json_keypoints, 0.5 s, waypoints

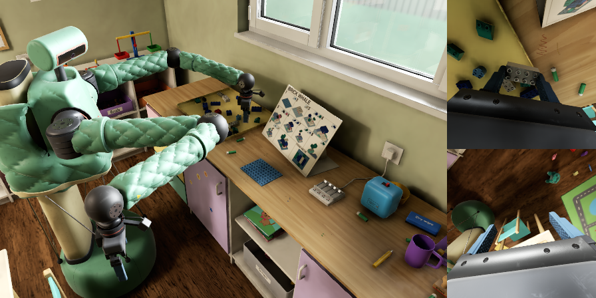R 259 -764 958, 0 0 -100, 0 -100 0, 110. L 887 124 808, 0 0 -100, -39 -92 0, 62. Camera 420 -1374 1712, 18 79 -58, 97 -24 -3
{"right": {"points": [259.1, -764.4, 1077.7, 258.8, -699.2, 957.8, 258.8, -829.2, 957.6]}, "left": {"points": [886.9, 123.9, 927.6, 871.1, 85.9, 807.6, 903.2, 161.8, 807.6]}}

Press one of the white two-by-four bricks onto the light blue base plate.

{"right": {"points": [259.4, -764.6, 1078.0, 259.1, -699.3, 958.2, 259.2, -829.3, 957.9]}, "left": {"points": [868.7, -69.3, 923.3, 843.0, -95.0, 803.3, 894.5, -43.7, 803.3]}}
